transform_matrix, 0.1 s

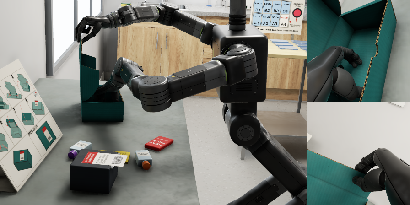R 613 -73 1131, 47 43 -77, 81 14 57, 0, tips 15 42 124, 23 56 125, 6 53 125, -10 43 56, -22 42 51. L 500 5 867, 1 0 -100, -79 61 0, 53, tips 15 -13 124, 24 -81 125, 7 -81 125, -10 -40 66, -21 -39 60. Base. Camera 332 1827 1490, -1 -95 -30, -100 -1 4
right matrix: -0.352 0.811 0.467 0.613 0.893 0.142 0.427 -0.073 0.280 0.567 -0.774 1.131; gripper: 0.000; thumb: 0.015 0.042 0.124; index: 0.023 0.056 0.125; middle: 0.006 0.053 0.125; ring: -0.010 0.043 0.056; little: -0.022 0.042 0.051
left matrix: -0.612 -0.791 0.006 0.500 -0.791 0.612 0.000 0.005 -0.003 -0.005 -1.000 0.867; gripper: 0.053; thumb: 0.015 -0.013 0.124; index: 0.024 -0.081 0.125; middle: 0.007 -0.081 0.125; ring: -0.010 -0.040 0.066; little: -0.021 -0.039 0.060
base: 0.000 0.000 0.000

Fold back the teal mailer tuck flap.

right matrix: -0.405 0.674 0.617 0.604 0.885 0.120 0.449 -0.076 0.228 0.728 -0.646 1.122; thumb: 0.018 0.073 0.108; index: 0.020 0.040 0.118; middle: 0.005 0.037 0.116; little: -0.021 0.041 0.051
left matrix: -0.614 -0.789 -0.012 0.496 -0.789 0.614 0.007 0.006 0.002 0.014 -1.000 0.850; gripper: 0.049; thumb: 0.015 -0.018 0.124; middle: 0.007 -0.082 0.127; ring: -0.010 -0.040 0.065
